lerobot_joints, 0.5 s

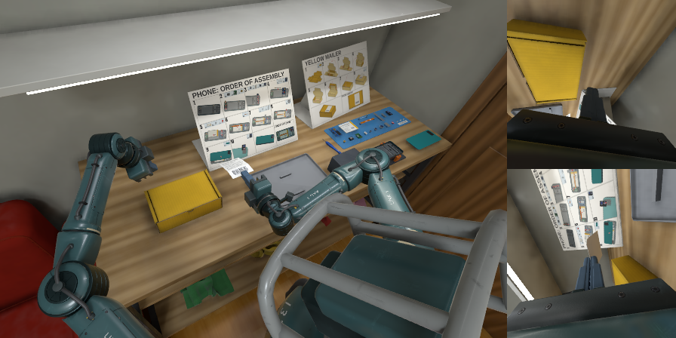R joints 91 32 -110 124 -2 -90 17, 535 -89 136, 99 1 -13, -13 0 -99, 0. L joints 96 29 -81 56 99 -74 -66, 665 163 164, 32 -38 -87, 94 1 34, 0. Torso joints 257. Base. Camera 64 186 792, 55 -36 -75, -48 -87 6
{"right_j1.pos": 91.5, "right_j2.pos": 32.0, "right_j3.pos": -110.2, "right_j4.pos": 123.6, "right_j5.pos": -2.3, "right_j6.pos": -90.3, "right_j7.pos": 17.0, "right_grip.pos": 0, "left_j1.pos": 95.6, "left_j2.pos": 28.8, "left_j3.pos": -81.3, "left_j4.pos": 56.3, "left_j5.pos": 99.2, "left_j6.pos": -74.4, "left_j7.pos": -66.3, "left_grip.pos": 0, "t1.pos": 257.0, "forward.pos": 0.0, "left.pos": 0.0, "turn_left.pos": 0.0}

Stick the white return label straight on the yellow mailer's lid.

{"right_j1.pos": 87.3, "right_j2.pos": 7.8, "right_j3.pos": -104.9, "right_j4.pos": 103.4, "right_j5.pos": 2.5, "right_j6.pos": -93.7, "right_j7.pos": 15.3, "right_grip.pos": 0, "left_j1.pos": 95.4, "left_j2.pos": 28.9, "left_j3.pos": -81.4, "left_j4.pos": 56.4, "left_j5.pos": 99.2, "left_j6.pos": -74.3, "left_j7.pos": -66.3, "left_grip.pos": 1, "t1.pos": 258.8, "forward.pos": 0.0, "left.pos": 0.0, "turn_left.pos": 0.0}
